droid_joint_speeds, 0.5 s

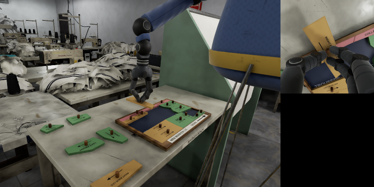R joints 88 37 -120 116 -62 -15 -73, 597 -179 94, 0 0 -100, -52 -85 0, 1, tips 0 -12 177, 15 14 179, -15 8 177. Torso joints 903. Base. Camera 47 505 427, 59 -73 -33, -76 -64 5

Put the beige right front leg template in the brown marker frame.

[0.04, -0.08, -0.08, 0.12, 0.03, -0.05, -0.54, 1.00, 0.000, 0.000, 0.000, 0.000, 0.000, 0.000, 0.000, 0.000, 0.000, -0.006, 0.000, 0.000, 0.000]
